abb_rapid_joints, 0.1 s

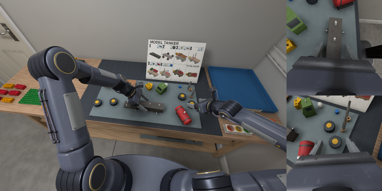R joints 75 55 74 120 83 -29 22, 502 -248 890, 62 35 -70, 49 -87 0, 77. L joints 1 42 3 103 30 40 65, 462 44 874, -3 -66 -75, -100 4 0, 71. Torso joints 495. Base. Camera 47 8 1501, 61 8 -79, 12 -99 0
T_ROB_R: MoveAbsJ [74.5,54.7,74.0,119.9,83.0,-29.2,21.8], vmax, fine, tool0;
T_ROB_R: g_MoveTo 77.0;
T_ROB_L: MoveAbsJ [1.4,42.5,3.5,102.6,30.0,40.1,65.3], vmax, fine, tool0;
T_ROB_L: g_MoveTo 71.0;
Set_torso [494.6];
Set_base [0.0,0.0,0.0];

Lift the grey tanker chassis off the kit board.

T_ROB_L: MoveAbsJ [1.6,44.0,3.8,102.7,30.4,38.5,64.4], vmax, fine, tool0;
Set_base [-0.1,-0.2,0.0];
